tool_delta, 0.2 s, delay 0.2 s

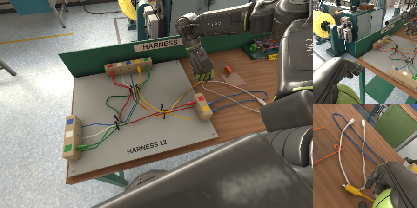R 194 456 440, 6 100 5, 58 1 -82, 13, tips 17 27 106, 18 67 108, 6 43 75, -10 40 66, -22 39 59. L -564 229 96, 60 79 -11, -29 8 -95, 96, tips 15 12 123, 21 -106 124, 4 -106 125, -13 -107 122, -28 -104 102. Base. Head -23 57. Camera 486, 0 84 55, 100 0 0

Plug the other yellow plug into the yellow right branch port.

R512510523500488499498t500501500i499499500m500500500r500500499l500500500 L500500500 B500500500 E500500
